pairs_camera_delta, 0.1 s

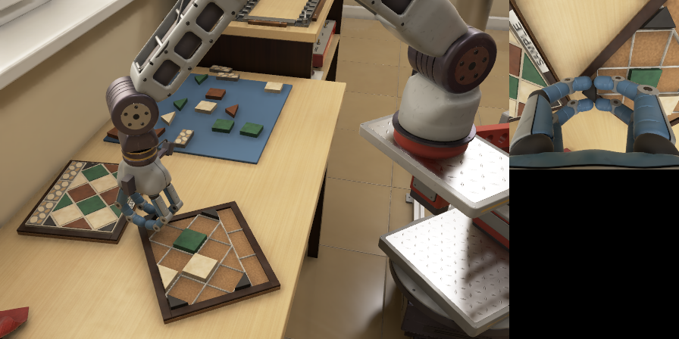R -197 99 944, 0 81 59, 91 24 -34, 2, tips 18 -10 131, 18 8 130, -18 9 130, -18 -9 131. Base. Camera 670, 0 -81 -59

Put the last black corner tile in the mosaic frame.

position x=+0 y=+1 z=+1 rotation rx=+0.0 ry=+0.0 rz=+0.1 grip=-2 thumb thumb_x=+0 thumb_y=+2 thumb_z=-1 index index_x=+0 index_y=-3 index_z=-1 middle middle_x=+0 middle_y=-3 middle_z=-1 ring ring_x=+0 ring_y=+5 ring_z=-3 | base forward=+0 left=+0 turn_left=+0.0
